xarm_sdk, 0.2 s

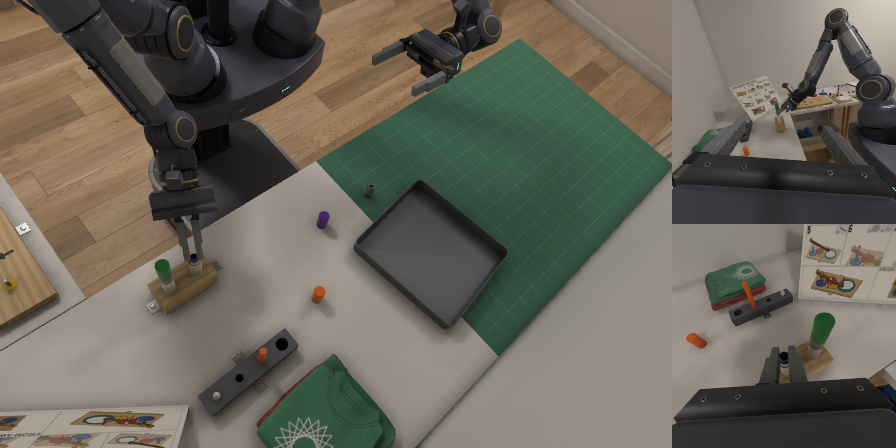R 462 -401 899, 72 -33 -61, -42 -91 0, 11. L 457 78 1099, -10 -99 -11, -97 12 -22, 110. Base. Camera 816 -561 1726, -25 44 -86, 65 73 18
right.set_servo_cartesian([462.1, -401.2, 899.0, -179.6, -52.1, -25.4])
right.set_gripper_position(89)
left.set_servo_cartesian([457.4, 77.5, 1098.9, -116.5, -75.6, -160.1])
left.set_gripper_position(850)
base.move(0.0, 0.0, 0.0)

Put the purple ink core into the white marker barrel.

right.set_servo_cartesian([461.8, -401.5, 895.1, -179.7, -52.0, -25.3])
right.set_gripper_position(0)
left.set_servo_cartesian([457.3, 78.0, 1098.9, -116.3, -75.6, -160.4])
